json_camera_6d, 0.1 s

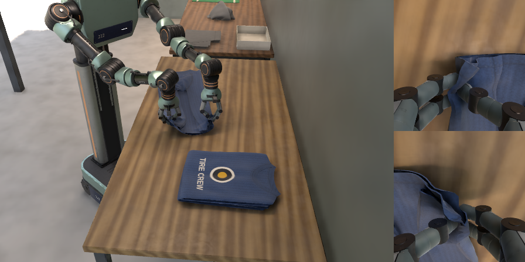R -122 -49 1548, -2 66 75, -99 8 -10, 0, tips 0 -9 144, 12 7 145, -12 9 146. L 65 -60 1567, 2 89 45, -99 7 -11, 0, tips 0 6 142, 12 -7 145, -12 -7 144. Base. Camera 924, 0 -82 -58
{"right": {"position": [-0.122, -0.049, 1.548], "rotation": [0.122, 0.751, -0.649, -0.992, 0.078, -0.097], "gripper": 0.000, "thumb": [0.000, -0.009, 0.144], "index": [0.012, 0.007, 0.145], "middle": [-0.012, 0.009, 0.146]}, "left": {"position": [0.065, -0.060, 1.567], "rotation": [0.129, 0.445, -0.886, -0.992, 0.072, -0.108], "gripper": 0.000, "thumb": [0.000, 0.006, 0.142], "index": [0.012, -0.007, 0.145], "middle": [-0.012, -0.007, 0.144]}, "base": [0.000, 0.000, 0.000]}

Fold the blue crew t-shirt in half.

{"right": {"position": [-0.122, -0.051, 1.547], "rotation": [0.122, 0.752, -0.648, -0.992, 0.077, -0.097], "gripper": 0.000, "thumb": [0.000, 0.001, 0.139], "index": [0.012, 0.001, 0.143], "middle": [-0.012, 0.000, 0.142]}, "left": {"position": [0.065, -0.061, 1.567], "rotation": [0.129, 0.445, -0.886, -0.991, 0.072, -0.109], "gripper": 0.000, "thumb": [0.000, -0.001, 0.139], "index": [0.012, 0.000, 0.141], "middle": [-0.012, -0.001, 0.142]}, "base": [0.000, 0.000, 0.000]}
